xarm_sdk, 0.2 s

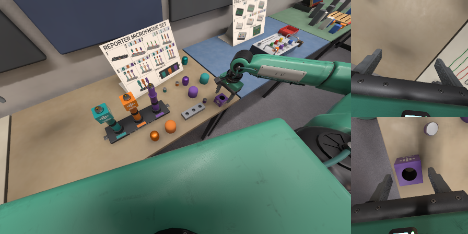R 451 -405 60, 0 1 -100, 96 29 0, 74. L 448 459 298, -1 0 -100, -60 80 1, 110. Base. Camera 117 -20 567, 48 -15 -86, -30 -95 0
right.set_servo_cartesian([451.5, -404.7, 60.4, 180.0, -0.4, 106.9])
right.set_gripper_position(574)
left.set_servo_cartesian([447.7, 458.8, 297.6, 179.5, -0.4, -142.8])
left.set_gripper_position(850)
base.move(0.0, 0.0, 0.0)

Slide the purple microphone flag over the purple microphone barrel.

right.set_servo_cartesian([451.7, -405.2, 44.5, 180.0, -0.3, 106.9])
left.set_servo_cartesian([447.8, 458.8, 297.5, 179.5, -0.4, -142.8])
